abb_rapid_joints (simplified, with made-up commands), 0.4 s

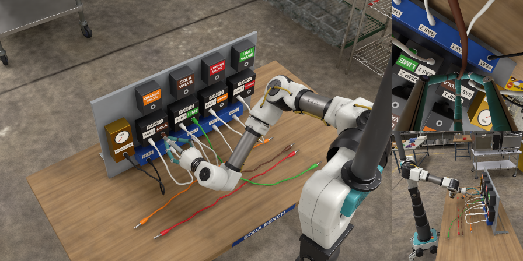R joints 72 18 -130 92 -6 -90 44, 693 -59 170, 95 -21 -24, 22 98 0, 2, tips 0 -8 199, 5 5 199, -5 5 198. Torso joints 469. Base. Camera -214 737 1492, 47 -50 -73, -73 -68 -1
MoveAbsJ [72.1,17.5,-129.7,92.1,-6.4,-90.4,43.6], v10, fine, tool0;
g_MoveTo 2.1;
Set_thumb [0.0,-8.5,199.0];
Set_index [5.0,4.9,198.9];
Set_middle [-4.7,4.9,198.3];
Set_torso [469.1];
Set_base [0.0,0.0,0.0];

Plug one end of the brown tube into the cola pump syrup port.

MoveAbsJ [81.4,11.5,-142.7,94.2,4.2,-90.2,54.9], v150, fine, tool0;
g_MoveTo 24.7;
Set_thumb [0.0,12.5,191.0];
Set_index [-19.0,-11.1,186.9];
Set_middle [17.3,-10.1,187.3];
Set_base [0.1,0.0,0.0];
